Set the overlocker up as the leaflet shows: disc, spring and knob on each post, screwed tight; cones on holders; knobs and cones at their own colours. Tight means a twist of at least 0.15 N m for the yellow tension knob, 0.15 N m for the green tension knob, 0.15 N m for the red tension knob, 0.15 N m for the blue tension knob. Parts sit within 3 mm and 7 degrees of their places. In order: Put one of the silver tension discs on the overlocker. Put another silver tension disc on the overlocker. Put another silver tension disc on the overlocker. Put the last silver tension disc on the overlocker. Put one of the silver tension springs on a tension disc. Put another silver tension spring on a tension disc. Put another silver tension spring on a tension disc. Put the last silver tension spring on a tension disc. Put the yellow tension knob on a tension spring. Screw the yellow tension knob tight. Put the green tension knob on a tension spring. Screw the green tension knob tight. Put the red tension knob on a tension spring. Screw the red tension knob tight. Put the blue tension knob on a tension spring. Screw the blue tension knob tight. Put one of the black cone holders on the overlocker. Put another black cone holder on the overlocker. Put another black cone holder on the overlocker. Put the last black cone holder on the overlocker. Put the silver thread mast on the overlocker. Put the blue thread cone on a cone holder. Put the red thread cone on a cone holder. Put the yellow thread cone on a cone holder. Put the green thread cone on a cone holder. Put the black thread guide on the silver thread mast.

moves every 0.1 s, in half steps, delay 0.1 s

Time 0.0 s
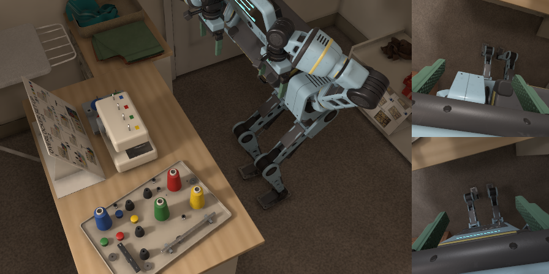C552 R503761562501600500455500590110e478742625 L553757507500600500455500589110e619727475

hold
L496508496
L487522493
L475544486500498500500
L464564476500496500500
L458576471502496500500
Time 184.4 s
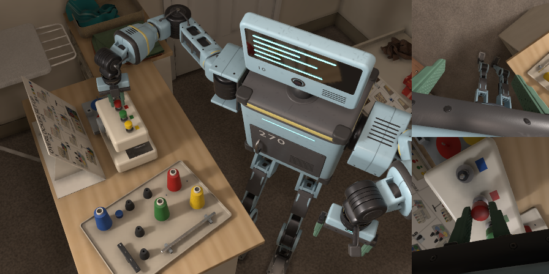C552 R417800523500600500597500525028e473744575 L584759366499600500410500544110e659694388

hold
R500500500500500500492
hold
R500500500500524500500e500504500
R500500500500566500500
R500500500498594500500e500502500
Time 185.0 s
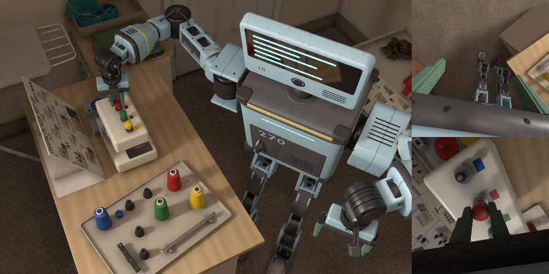C552 R417800523500600500599500512027e473744575 L584759366500600500410500544110e659694388

R500500500498602500500
R500500500500604500500e500498500
R500500500500604500500
R500500500500604500500e500500500
R500500500498604500500
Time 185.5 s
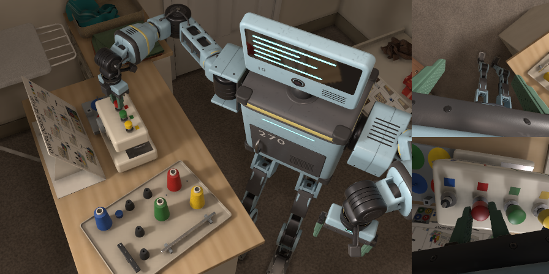C552 R417800523500600500560501420027e474744575 L584759366499600500410500544110e659694388

R500500500498604498500e500498500
R500500500498604498500
R500500500498604498500e500498500
R500500500498604500500
R500500500498604500500e500500500
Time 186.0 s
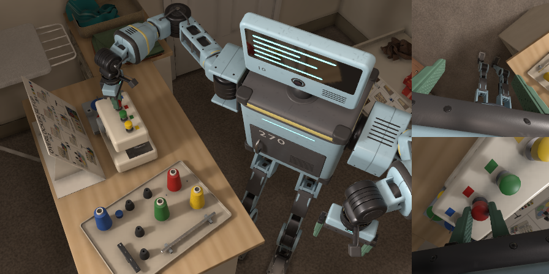C552 R417800523500600501478500403027e473743575 L584759366499600500410500544110e659694388

R500500500498606500500
R500500500498604500500e500500500
R500500500498604500500
R500500500498604500500
R500500500498604500500e504496502
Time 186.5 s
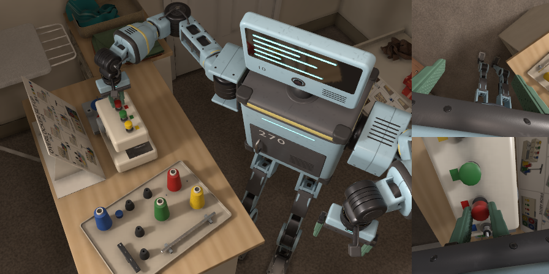C552 R417800523500600501407500463027e473742575 L584759366499600500410500544110e659694388

R500500500498604500500
R500500500498604500500e502500502
R500500500498582500500
R500500500500540500500
R500500500500510500500
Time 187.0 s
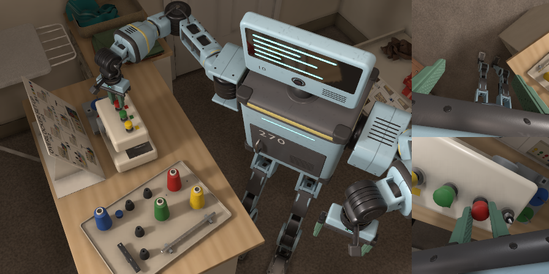C552 R417800523500600500411500545027e474741575 L584758366499600500410499544110e659694388

hold
hold
R500500500500500500515
R500500500500500500509
hold
hold
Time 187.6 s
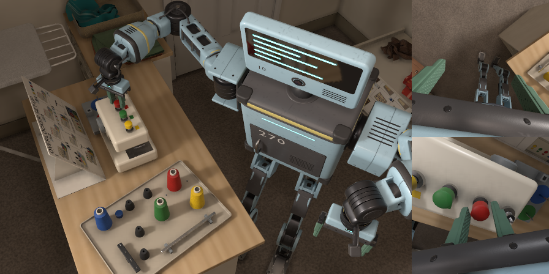C552 R417800523500600500412500547041e474740575 L584759366499600500410500544110e659694388

R500500500500476500500
R500500500500436500500e500506500
R500500500500408500500
R500500500500398500500e500508500
R500500500500396502500
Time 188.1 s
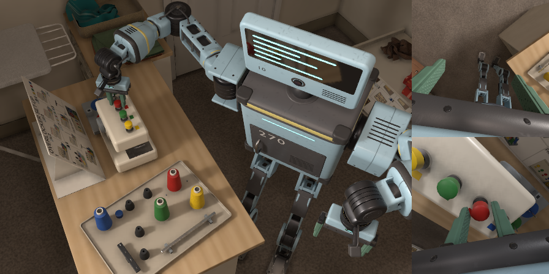C552 R417800523500600500400500499036e474741575 L584759366499600500410500544110e659694388

R500500500500396502500e500506500
R500500500502396502500
R500500498502396500500e498506500
R500500498500396500500
R500500500500396500500e500506502
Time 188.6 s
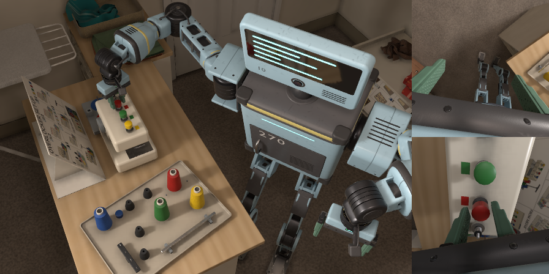C552 R417800523500600500437500423036e474742575 L584758366499600500410499544110e659694388

R500500502500396502500
R500500500500396502500e500506500
R500502500502396500500
R500500500502396500500e500504500
R500500500500396500500
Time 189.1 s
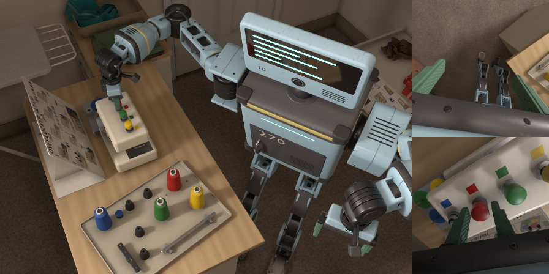C552 R417800523500600500537500407036e473743575 L584759366500600500410500544110e659694388

R500500500500396500500e500506502
R500500500500396500500
R500500500500396500500e500506500
R500500500500396502500
R500500500500396502500e502506502
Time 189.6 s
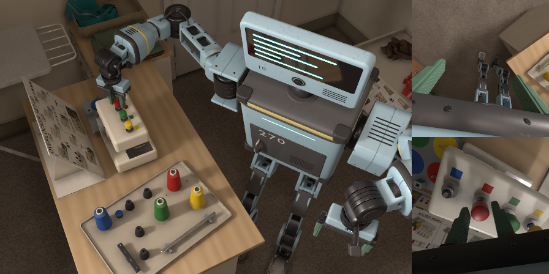C552 R417801523500600500597500478036e474745575 L584759366500600500410500544110e659695388

R500498500500418500500
R500500500500460500500
hold
hold
R500500500500500500492
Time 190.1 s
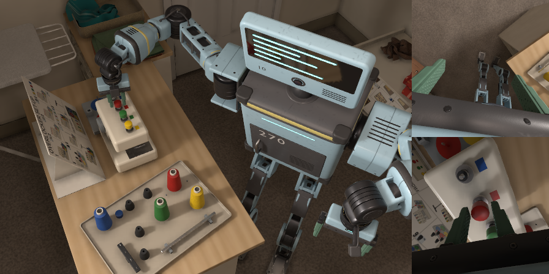C552 R417800523500600500597500524036e474745576 L584759366499600500410500544110e659694388

hold
R500500500500500500492
hold
R500500500500500500492
hold
R500500500500524500500
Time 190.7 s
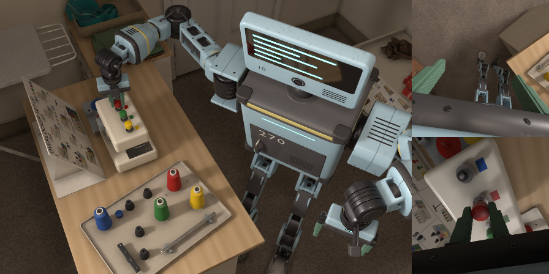C552 R417800523500600500597500524027e474745576 L584759366499600500410500544110e659694388

R500500500500564498500e500500500
R500500500500594498500
R500500500500604498500e500500500
R500500500500604498500
R500500500498604498500e500498500
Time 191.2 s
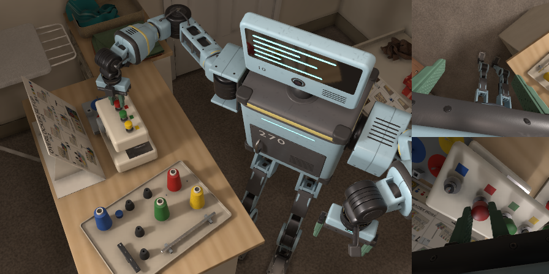C552 R417800523500600500594500465027e474744575 L584759366499600500410500544110e659694388

R500500500498604498500
R500500500498604498500e500500500
R500500500498604498500
R500500500498604498500e500500500
R500500500498604500500
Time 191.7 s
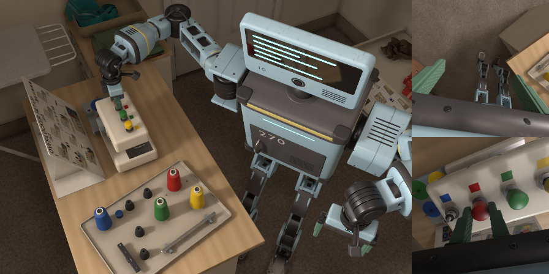C552 R417800523500600500525500403027e473743575 L584759366499600500410500544110e659694388

R500500500498604500500e500500500
R500500500498604500500
R500500500498606500500e500500500
R500500500498606500500
R500500500498604500500
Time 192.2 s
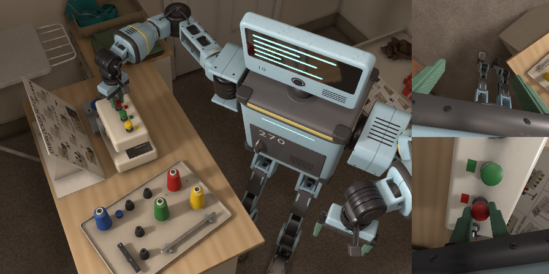C552 R417800523500600501434500425027e473742575 L584759366499600500410500544110e659694388

R500500500498604500500e502496500
R500500500498604500500
R500500500498604500500e502502502
R500502500498604500500
R500502500500582500500
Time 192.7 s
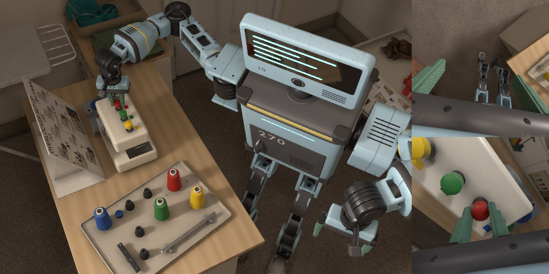C552 R417800523500600500402500521027e474741575 L584758366499600500410499544110e659694388

R500500500500540500500
hold
hold
hold
R500500500500500500514
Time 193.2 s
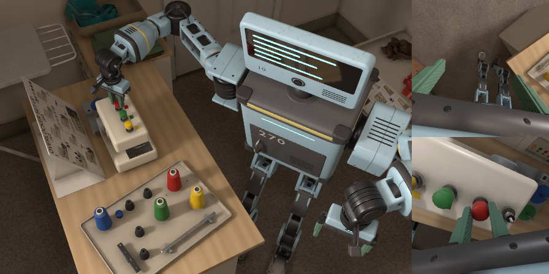C552 R417800523500600500412500547027e474740575 L584759366499600500410500544110e659694388

R500500500500500500509
hold
hold
R500500498500476500500
R500500498500436500500e498508500
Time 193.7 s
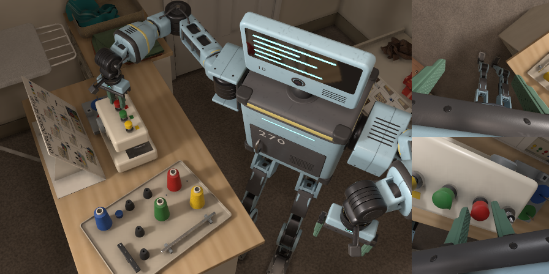C552 R417800523500600500411500545036e474740575 L584759366499600500410500544110e659694388

R500500500500408500500
R500500502500398500500e500508500
R500502502502396502500
R500500500502394502500e500506500
R500498500500396500500
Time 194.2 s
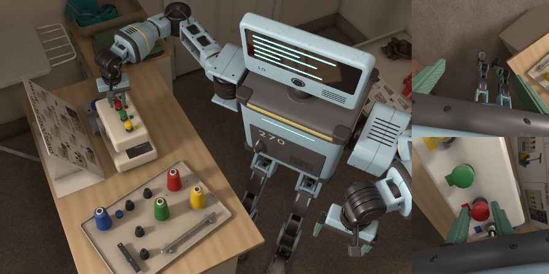C552 R417801523500600500408500461036e474742575 L584759366500600500410500544110e659694388

R500500500500396500500e498508500
R500502500500396502500
R500500500500396502500e500504500
R500500500502396500500
R500500500502396500500e500504500
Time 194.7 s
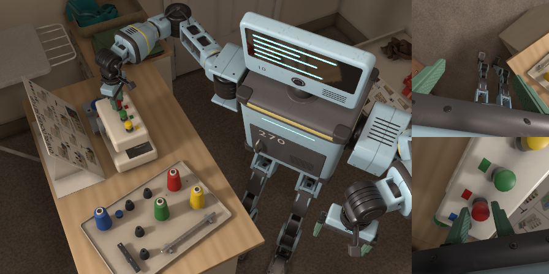C552 R417801523500600500480500402036e474743575 L584759366500600500410500544110e659694388

R500500500500394500500
R500500500500396500500e500508502
R500500500500396500500
R500500500500396500500e500506500
R500500500500396502500
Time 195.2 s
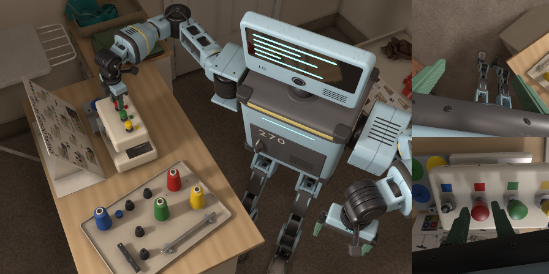C552 R417801523500600500570500428036e473744575 L584758366499600500410499544110e659694388

R500500500500396502500e502506502
R500500500500396500500
R500500500500396500500e500504500
R500500500500420500500
R500500500500460500500
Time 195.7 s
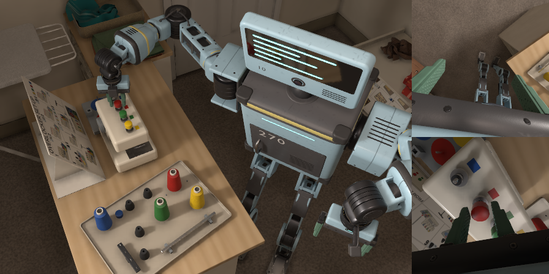C552 R417801523500600500599500514036e474745575 L584759366500600500410500544110e659694388

hold
R500500500
R500500500500500500492
hold
R500500500500500500492
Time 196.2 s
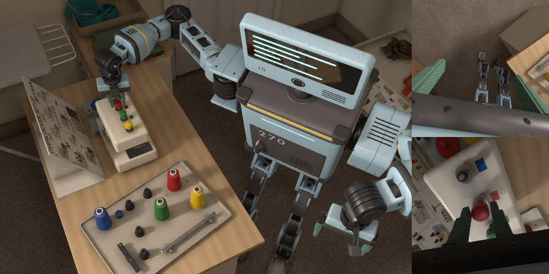C552 R417801523500600500597500525028e474745575 L584759366499600500410500544110e659694388

R500500500500500500492
hold
R500500500500500500492
R500500500500524500500
R500500500500566500500e500500500
R500500500500594500500
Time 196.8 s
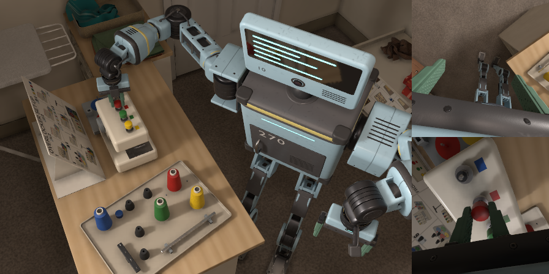C552 R417801523500600500598500518027e474745575 L584759366499600500410500544110e659694388

R500500500500602500500e500500500
R500500500500604500500
R500500500500604500500e500498500
R500500500498604498500
R500500500498604498500e500498500
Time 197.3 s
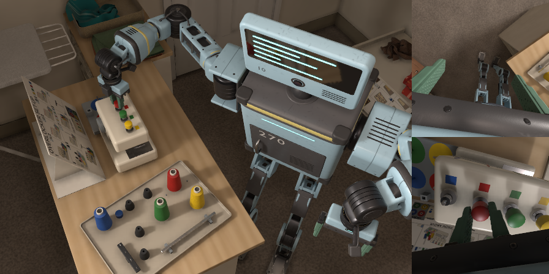C552 R417801523500600500574501432027e474744575 L584759366499600500410500544110e659694388

R500500500498604498500
R500500500498604500500e500500500
R500500500498604500500
R500500500498604500500e500500500
R500500500498604500500
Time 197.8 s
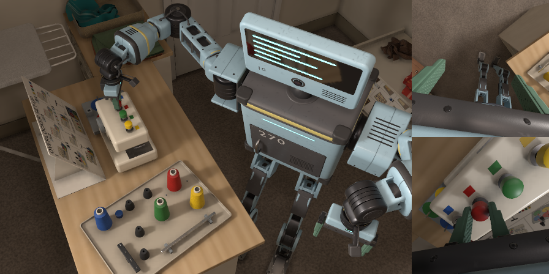C552 R417801523500600501487501401027e473743575 L584758366499600500410499544110e659694388

R500500500498604500500e500500500
R500500500498606500500
R500500500496606500500
R500498500498606500500e502498502
R500498500498606500500
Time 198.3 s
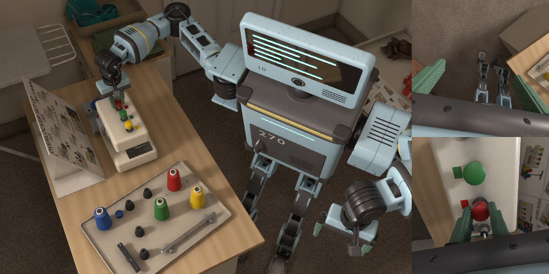C552 R417801523500600500411500455027e473741575 L584759366499600500410500544110e659694388

R500498500500606500500e500500500
R500500500500608500500
R500500500500584500500
R500500500500542500500
R500500500500514500500
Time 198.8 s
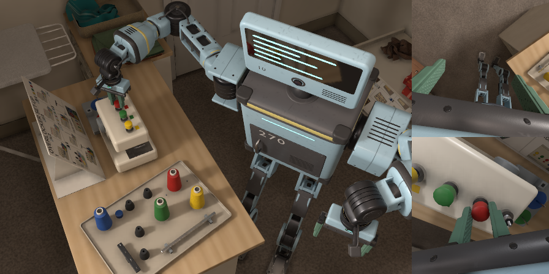C552 R417801523500600500409500542028e473741575 L584759366500600500410500544110e659694388

hold
hold
R500500500500500500514
R500500500500500500509
hold
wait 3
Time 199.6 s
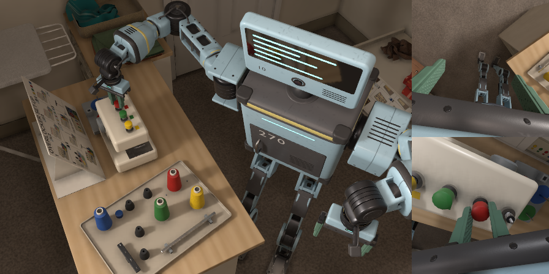C552 R417801523500600500411500547028e473740575 L584759366499600500410500544110e659694388

hold
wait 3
R502470500
R502442500500500500507e502500502
R502424494500492500500e498498498
R499420484500482500500e487496491
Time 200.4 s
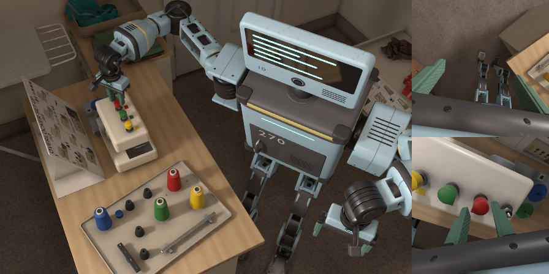C552 R417795523500600500412500547040e474740575 L584758366499600500410500544110e659694388

R502434468500470500500e477488482
R503454452500458500500e470482476
R503484430502448500500e458490467
R502510414500442500500
R502528406500440500500
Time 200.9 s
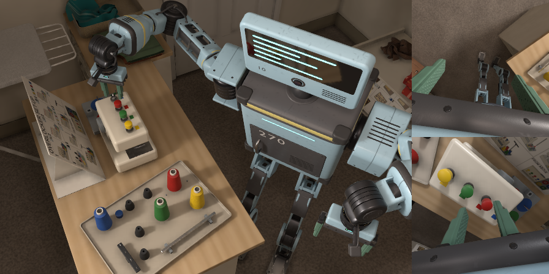C552 R417780512500600500401500517043e467737570 L584759366499600500410500544110e659694388

R504536406500440500500
R504540408500440500500
R504544408500440500500
R504544408500440500500
R504544408500442500500
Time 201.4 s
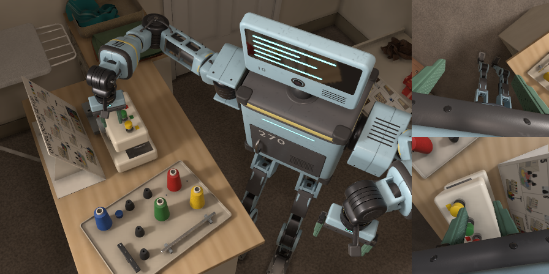C552 R418790487500600500408500461043e452742556 L584759366499600500410500544110e659694388

R502544408498442502500
R504544408498440502500
R504546410500440500500
R504548412500440500500
R502556414500440500500e475530422
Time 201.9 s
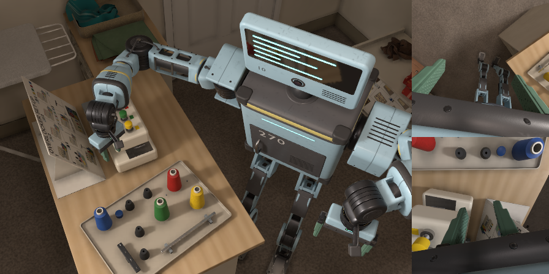C552 R419802462500600500442500418043e441751536 L584759366499600500410500544110e659694388

R503560420500440502500e481530427
R501568428498440502500e488532435
R504582440500440500500
R501588454500442500500
R502594468498442502500
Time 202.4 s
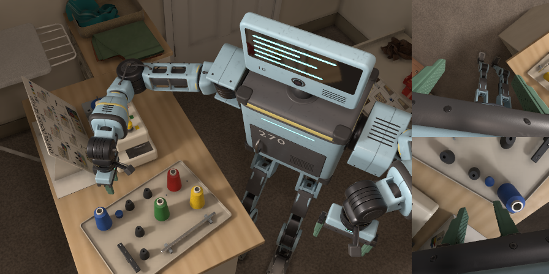C552 R420820442500600500495500400043e436760517 L584758366499600500410500544110e659694388

R499586482498448502500
R499574490498458500500
R500560496500472500500
R500548498500482502500
R500528498
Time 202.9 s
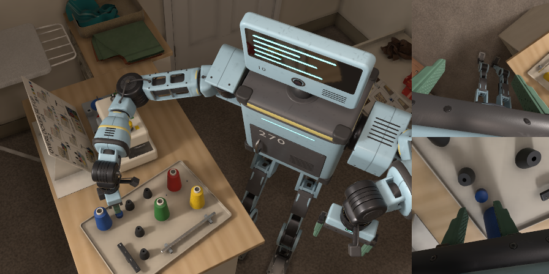C552 R420841437500600500537500407043e437768510 L584759366499600500410500544110e659694388

hold
hold
hold
Re498490498
Re496480496
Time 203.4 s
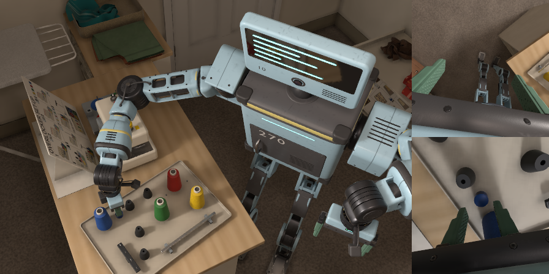C552 R420845437500600500540500409043e437769509 L584759366499600500410500544110e659694388

Re494474494
Re494474494
R500500500500498498500e495474492
Re495474492
R500500500500500500500e495476490
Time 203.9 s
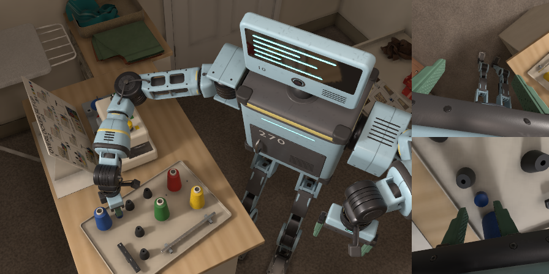C552 R420845437500600500541500409043e435763508 L584758366499600500410499544110e659694388

Re497478492
Re497474490
Re497474488
R502502500e497476488
Re499472488
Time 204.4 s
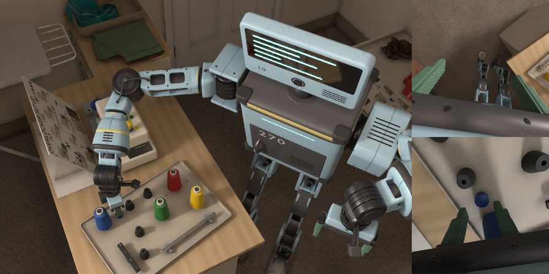C552 R420845437500600500541500409043e435757505 L584759366500600500410500544110e659694388

Re499472486
hold
R500502502
hold
hold
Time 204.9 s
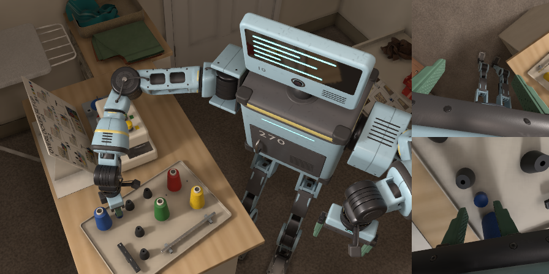C552 R420845437500600500541500409043e434752503 L584759366499600500410500544110e659694388

hold
R500528500
R502552498
R502554498
R500538498e503510482
R500522500
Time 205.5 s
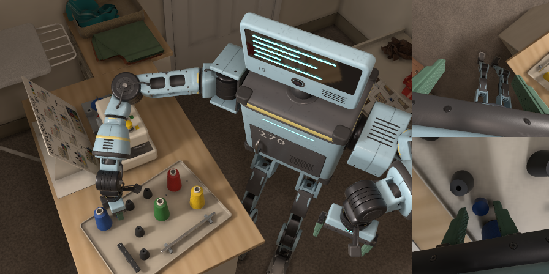C552 R420853436500600500541500409043e435755500 L584759366500600500410500544110e659694388

hold
hold
R500498500500500500492
hold
R500500500500500500492
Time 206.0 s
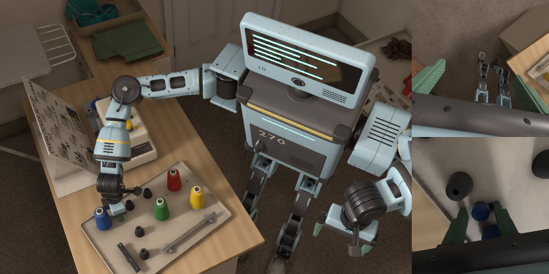C552 R420856437500600500541500409035e435756498 L584759366499600500410500544110e659694388

hold
R500500500500500500492
hold
hold
hold
R498472502
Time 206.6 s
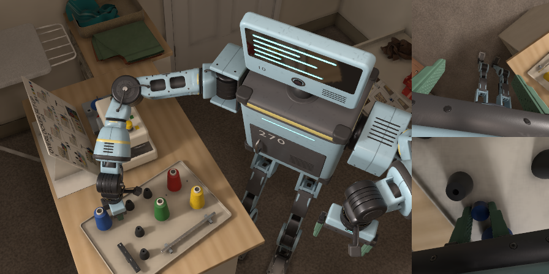C552 R420856436500600500541500409027e435756498 L584759366499600500410500544110e659694388

R496440506
R491412519500498500500
R486398535500494500500
R480394555500492500500
R475400572502492498500
